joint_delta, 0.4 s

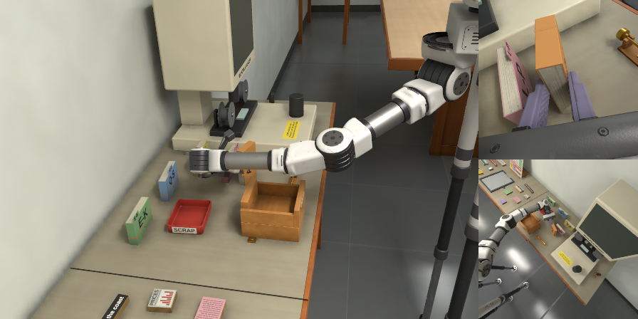R joints -46 70 81 49 52 100 103, 799 54 86, -26 -84 -48, -96 30 0, 24. Torso joints 685. Base. Camera 439 1265 821, 25 -83 -50, -97 -26 -6

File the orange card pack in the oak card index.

R454530504601513472427476 B500500500
